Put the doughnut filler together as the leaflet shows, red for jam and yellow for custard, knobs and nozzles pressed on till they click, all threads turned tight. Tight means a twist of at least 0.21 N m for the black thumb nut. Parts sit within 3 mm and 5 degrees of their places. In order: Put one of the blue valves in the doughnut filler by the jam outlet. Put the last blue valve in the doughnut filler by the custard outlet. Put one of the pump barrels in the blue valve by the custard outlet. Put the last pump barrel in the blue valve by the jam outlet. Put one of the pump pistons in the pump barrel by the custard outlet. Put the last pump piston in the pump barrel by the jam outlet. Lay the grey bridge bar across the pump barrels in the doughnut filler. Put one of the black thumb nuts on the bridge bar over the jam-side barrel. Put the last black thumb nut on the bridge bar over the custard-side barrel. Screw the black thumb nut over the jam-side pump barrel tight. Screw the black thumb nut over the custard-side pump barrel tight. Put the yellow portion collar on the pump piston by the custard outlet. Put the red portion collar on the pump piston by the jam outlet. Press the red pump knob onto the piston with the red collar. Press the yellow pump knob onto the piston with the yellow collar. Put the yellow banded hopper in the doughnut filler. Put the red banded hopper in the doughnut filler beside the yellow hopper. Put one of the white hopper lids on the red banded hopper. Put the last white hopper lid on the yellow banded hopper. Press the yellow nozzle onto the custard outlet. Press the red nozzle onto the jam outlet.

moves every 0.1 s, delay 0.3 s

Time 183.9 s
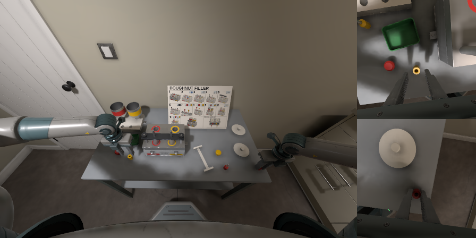C549 R619675311500600500600500500023e670564258 L432663323500600500600500501047e357571290 E500549

L499522499
L499514499
L500508499
hold
hold
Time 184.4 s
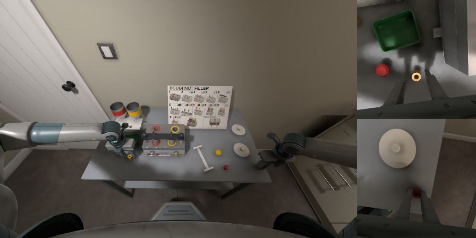C549 R619675311500600500600500500023e670564257 L432675323500600500600500501047e359577291 E500549

hold
L499499499500500501460
L499499499500500501460
L499499499500500500460
hold
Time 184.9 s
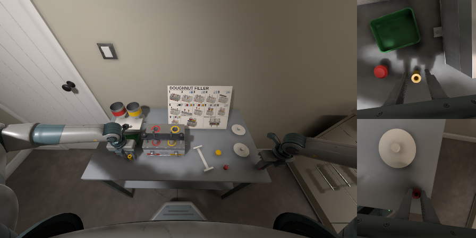C549 R619675311500600500600500500023e670564258 L432676323500600500600500501047e359578292 E500549

hold
hold
L500494499
L500490499
L500485499
L499485499
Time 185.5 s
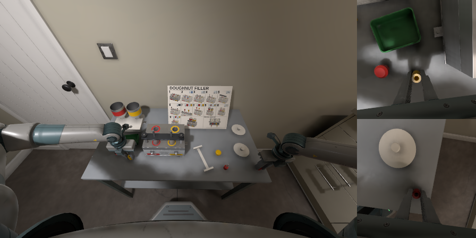C549 R619675311500600500600500500023e670564258 L432676323500600500600500501023e359578292 E500549

L499489499
hold
L500497499
hold
hold
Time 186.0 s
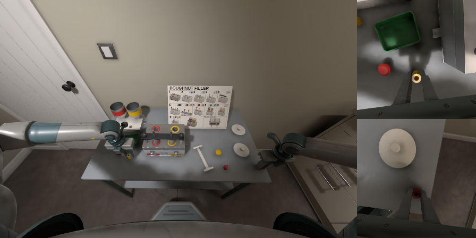C549 R619675311500600500600500500023e670564258 L432672323500600500600500501023e358576291 E500549

hold
L500503499
L500507499
L500511499
L499512499
L499511499
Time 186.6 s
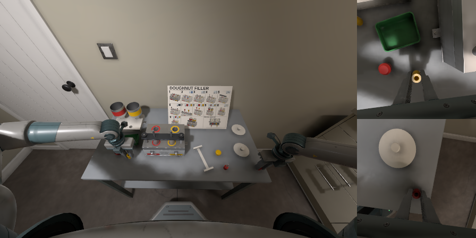C549 R619675311500600500600500500023e670564258 L432671323500600500600500501023e358575291 E500549

L499508499
hold
hold
hold
hold
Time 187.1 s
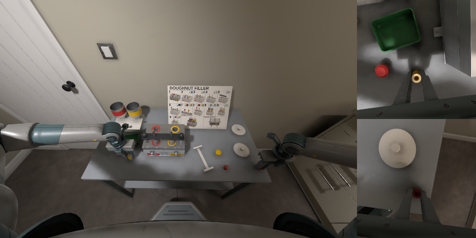C549 R619675311500600500600500500023e670564257 L432676323500600500600500501023e359578291 E500549

L500500499500500500511
hold
hold
hold
L499496500
L499490500
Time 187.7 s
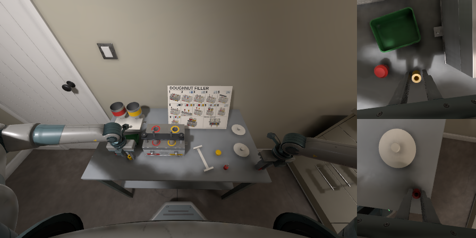C549 R619675311500600500600500500023e670564258 L432676323500600500600500501034e359578291 E500549

L499478500500500500510
L500465499e496481501
L500460499
L500464498
L499474498
hold
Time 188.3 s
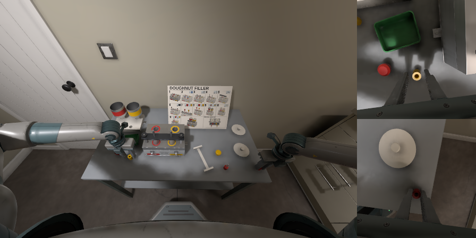C549 R619675311500600500600500500023e670564257 L432671323500600500600500501044e358575291 E500549

L499493499500501500503
hold
hold
hold
L500500499
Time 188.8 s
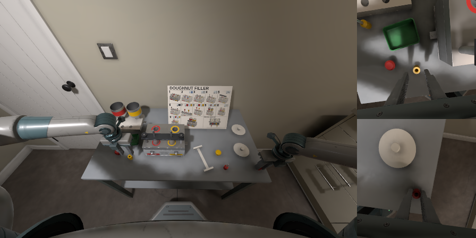C549 R619675311500600500600500500023e670564258 L432661323500600500600500501047e357570291 E500549

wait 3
L500505499
L500512499
L499523499500499500500
L499530499
L499533499
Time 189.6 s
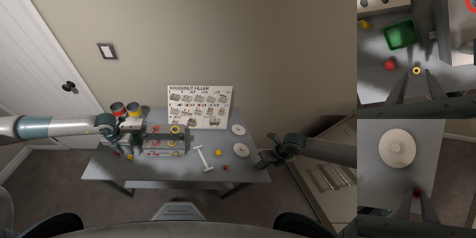C549 R619675311500600500600500500023e670564258 L432662323500600500600500500047e357570291 E500549

L500530499
L500522499
L500514499
hold
hold
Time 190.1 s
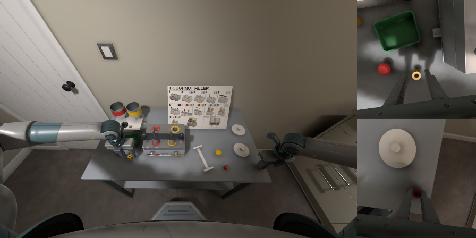C549 R619675311500600500600500500023e670564257 L432673323500600500600500501047e358576291 E500549

hold
hold
L499500500500500500460
L499500500500500500460
L500500499500500500460
hold
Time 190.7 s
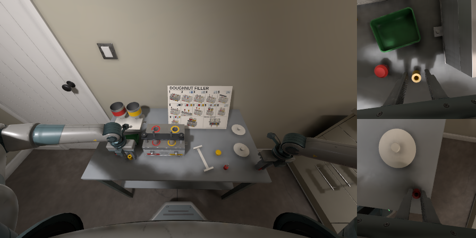C549 R619675311500600500600500500023e670564258 L432676323500600500600500501047e359578291 E500549

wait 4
L499495499
L499490499
L499485500
L499484500
L499488500
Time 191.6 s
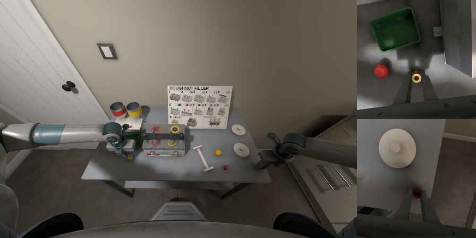C549 R619675311500600500600500500023e670564258 L432676323500600500600500501023e359578292 E500549

L500493499
hold
hold
hold
L499503499
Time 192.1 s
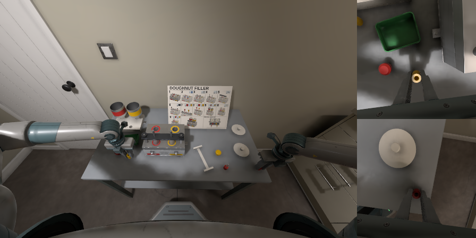C549 R619675311500600500600500500023e670564258 L432671323500600500600500501023e358576291 E500549

L499508499
L499511499
L500512499e504504504
L500510500
L500508500
hold
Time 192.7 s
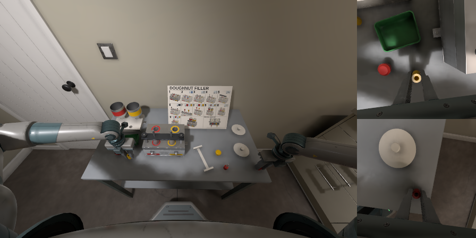C549 R619675311500600500600500500023e670564258 L432673323500600500600500501023e358577291 E500549

hold
hold
hold
hold
hold
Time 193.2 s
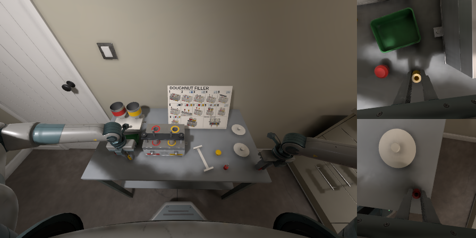C549 R619675311500600500600500500023e670564257 L432676323500600500600500501023e359577292 E500549

L499501499
hold
hold
L499501499500500500511
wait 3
L500495499
L500489499
L500478500500500500510
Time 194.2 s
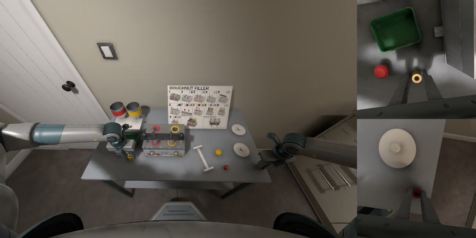C549 R619675311500600500600500500023e670564257 L432676323500600500600500501034e359577292 E500549

L499466499
L499461499500500500510
L500464499
L500474498
hold
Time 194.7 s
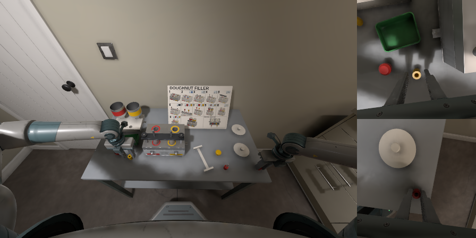C549 R619675311500600500600500500023e670564257 L432669323500600500600500501046e358575291 E500549

hold
hold
hold
L500505500
L500512500
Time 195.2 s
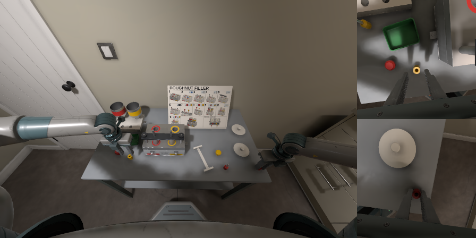C549 R619675311500600500600500500023e670564257 L432661323500600500600500501046e357571291 E500549

L500522500
L499530499
L499532499e506513504
L499530499
L500522499
L500514499
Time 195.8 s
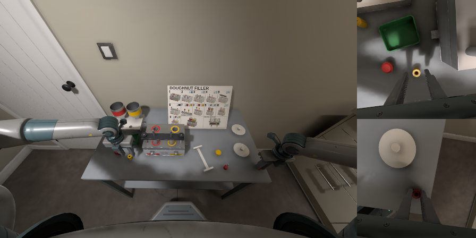C549 R619675311500600500600500500023e670564257 L432668323500600500600500501046e358573291 E500549

L500507498
hold
hold
hold
L499500500501500500460
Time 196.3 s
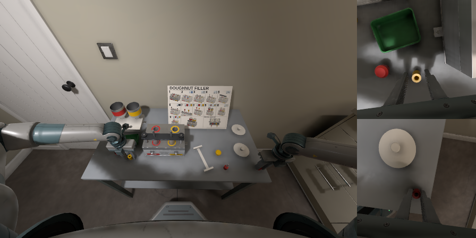C549 R619675311500600500600500500023e670564257 L432676323500600500600500501046e359577292 E500549

L499500500501500500460
L499500499500500500463
L500499499
hold
hold
hold
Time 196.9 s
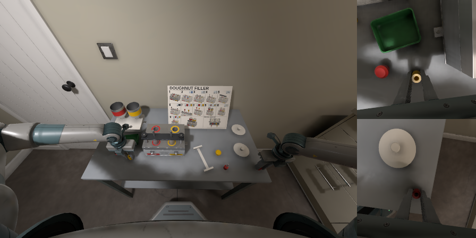C549 R619675311500600500600500500023e670564258 L432676323500600500600500501023e359577292 E500549

L499495499
L499490499
L499486499
L500485499
L500489498
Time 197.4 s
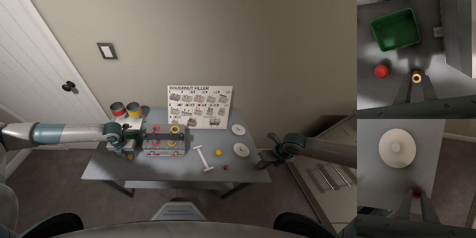C549 R619675311500600500600500500023e670564257 L432675323500600500600500501023e359577292 E500549

L500493499
hold
hold
hold
L499503499
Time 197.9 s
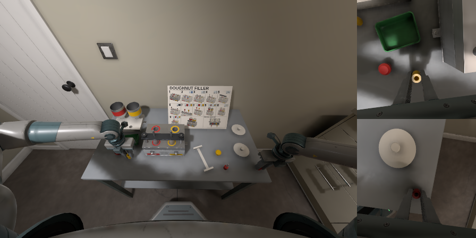C549 R619675311500600500600500500023e670564258 L432671323500600500600500501023e358575292 E500549

L499507499
L499511499
L500512499
L500511499
L500508499
hold
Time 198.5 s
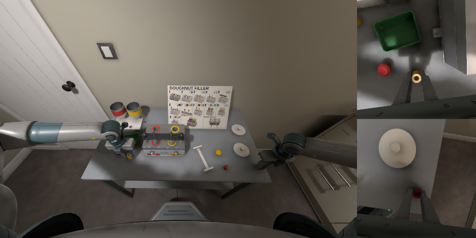C549 R619675311500600500600500500023e670564258 L432673323500600500600500501023e359576292 E500549

L499502499
hold
hold
L499500499500500500511
hold
hold
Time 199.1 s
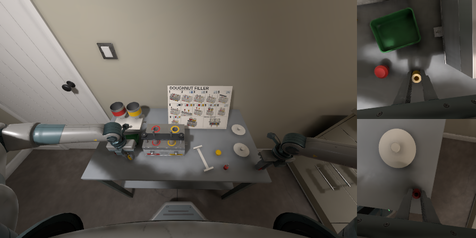C549 R619675311500600500600500500023e670564258 L432676323500600500600500501023e359578292 E500549

hold
L500496499
L500489499
L500478499500500500510
L500465499
L500460499500500500504
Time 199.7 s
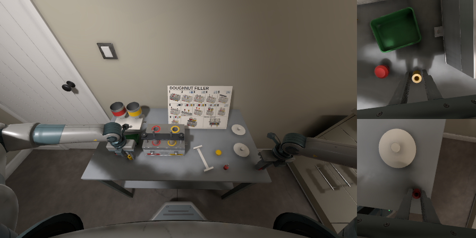C549 R619675311500600500600500500023e670564257 L432676323500600500600500501034e359578292 E500549

L500464499
L499475498
L499486499
hold
hold
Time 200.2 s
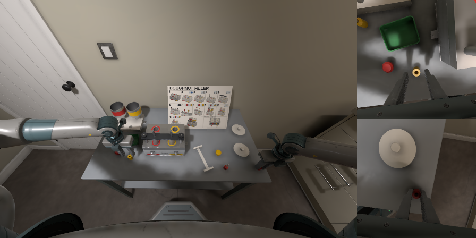C549 R619675311500600500600500500023e670564258 L432665323500600500600500501046e357572291 E500549

hold
L500499499
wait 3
L500499499
hold
hold
L500505499501501500500
L500512499
L499523499e504509503
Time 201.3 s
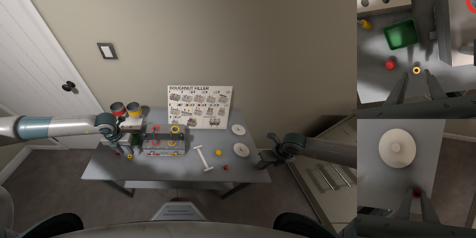C549 R619675311500600500600500500023e670564258 L432661323500600500600500501046e357571291 E500549

L499530499e506512504
L499532499
L500529499
L500522499
L500515499
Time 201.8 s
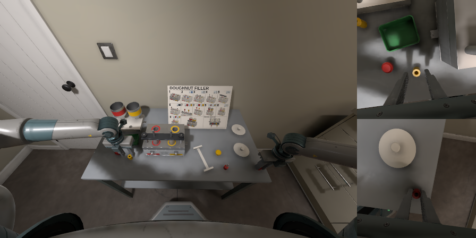C549 R619675311500600500600500500023e670564257 L432668323500600500600500500046e358573291 E500549

L499508499
hold
hold
hold
L500499499500500500460
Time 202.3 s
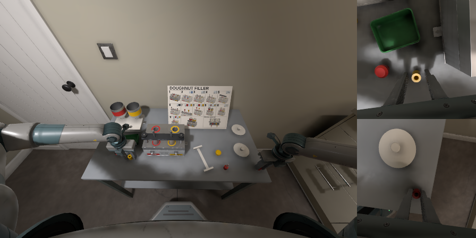C549 R619675311500600500600500500023e670564258 L432676323500600500600500500046e359577292 E500549

L500499499500500500460
L500499499500500500466
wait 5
L499494499
L499489499
L499485499
L499485498
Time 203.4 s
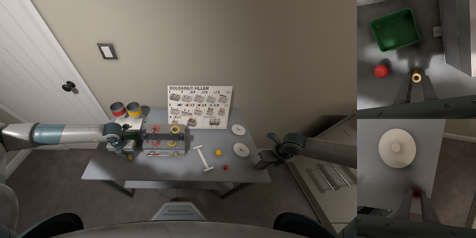C549 R619675311500600500600500500023e670564258 L432676323500600500600500500023e359578292 E500549

L499489499
L500493499
hold
hold
hold
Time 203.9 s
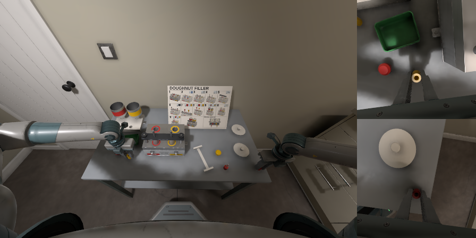C549 R619675311500600500600500500023e670564258 L432671323500600500600500500023e358575291 E500549

L500503499
L500508499
L499512499
L499512499
L499511499
L499508499501500500500
